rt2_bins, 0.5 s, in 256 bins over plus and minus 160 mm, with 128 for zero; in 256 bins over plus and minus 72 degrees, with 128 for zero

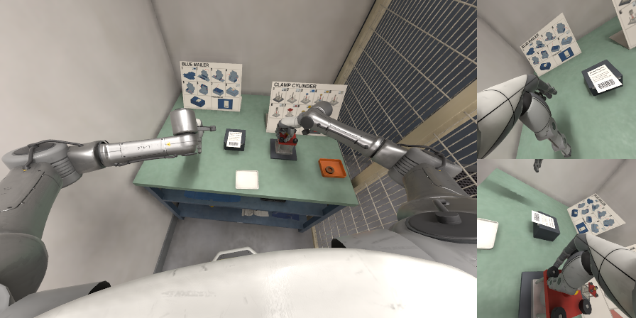R 657 -327 139, 0 0 -100, 72 69 -1, 11, tips 15 31 134, 16 70 136, 7 47 80, -11 43 71. L 644 81 208, 0 0 -100, -100 0 0, 104, tips 9 10 133, 25 -112 135, 6 -113 135, -11 -113 131. Base. Camera 130 -13 755, 57 -9 -82, -16 -99 0

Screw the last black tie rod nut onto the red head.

0 128 129 129 127 128 32 255 129 141 124 130 115 124 128 128 123 128 128 124 128 128 128 128 128 128 0 128 128 128 128 128 128 128 128 128 128 128 128 128 128 128
